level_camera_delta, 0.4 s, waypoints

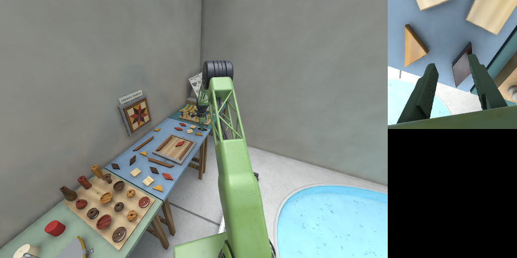R 64 686 972, 0 100 0, -21 0 98, 47. Base. Head -12 36. Camera 721, 0 58 81, 100 0 0

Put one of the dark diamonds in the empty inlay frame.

R513509516500512500500 B500500500 E501500
